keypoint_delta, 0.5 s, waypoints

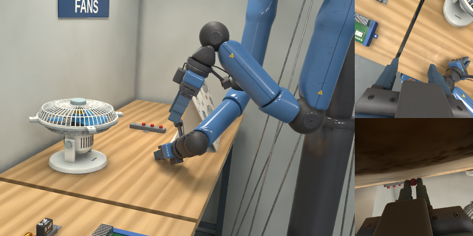R -21 507 1298, -51 49 71, -82 0 -58, 14. L 15 268 992, -37 93 0, 1 0 100, 66. Base. Camera 1376, 2 27 96, 100 -8 0

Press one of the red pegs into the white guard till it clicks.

R486436511489533466510524486 L500500500 B500500500
